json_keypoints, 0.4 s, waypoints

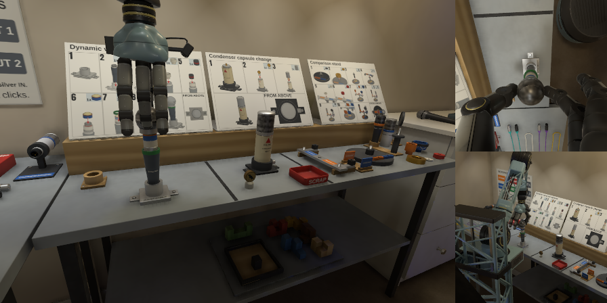R 694 186 200, 0 0 -100, -91 41 0, 45, tips 0 -36 176, 30 94 176, 0 32 178, -30 95 176. Camera 208 376 293, 71 -62 -33, -65 -76 3
{"arm": {"points": [693.8, 185.2, 320.4, 723.4, 172.1, 200.4, 664.3, 199.1, 200.5], "thumb": [0.0, -36.0, 175.9], "index": [30.3, 94.0, 175.9], "middle": [0.0, 32.3, 177.9], "ring": [-30.3, 94.5, 176.0]}}

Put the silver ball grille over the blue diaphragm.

{"arm": {"points": [693.6, 184.4, 310.4, 716.5, 174.3, 190.4, 670.8, 195.1, 190.5], "thumb": [0.0, -23.4, 173.0], "index": [30.3, 94.1, 175.9], "middle": [0.0, 14.9, 173.4], "ring": [-30.3, 94.1, 176.2]}}
